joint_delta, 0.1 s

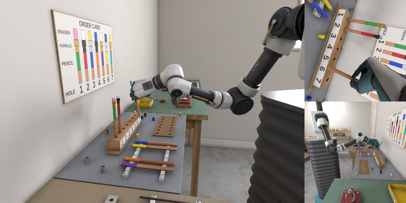R joints 7 24 105 -15 -59 -32, 507 -467 1034, 25 -83 -50, 94 33 -6, 0, tips 15 35 124, 16 56 126, 7 44 67, -10 41 61, -22 40 55. Torso joints 439. Base. Camera 612 414 1254, -20 -95 -26, -98 21 -1

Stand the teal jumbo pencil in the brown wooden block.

R498496442363563576500t501507498i501493497m500500500r500500500l500500500 B500500500
